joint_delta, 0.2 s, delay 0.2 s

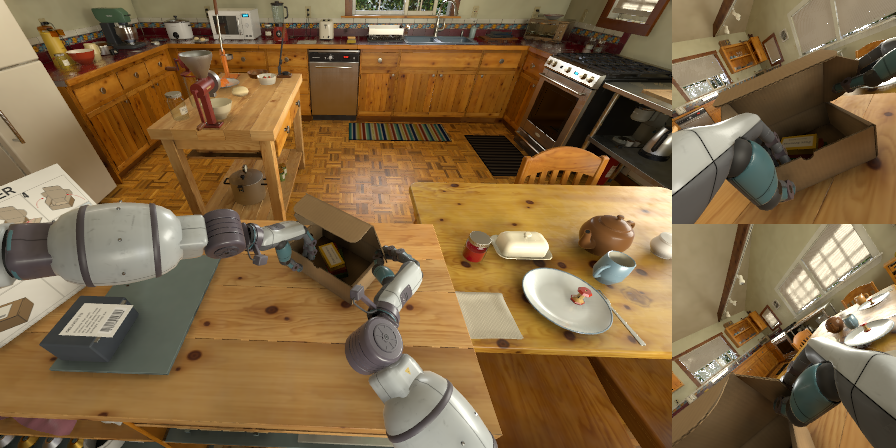R joints 24 17 -42 118 -55 -68 137, 662 -37 121, 89 36 -27, 41 -90 17, 0, tips 24 46 153, 30 64 154, 6 68 156. L joints 87 63 -95 112 47 -24 46, 667 179 58, 10 -27 -96, -86 45 -22, 24, tips 21 -36 153, 30 -80 154, 6 -80 155. Torso joints 524. Base. Head 9 41. Camera 165 11 646, 74 11 -66, 15 -99 0

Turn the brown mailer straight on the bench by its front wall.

R499499498495504502501500t499513495i499492497m500490496 L503499499499505498496501t499500500 B500500500
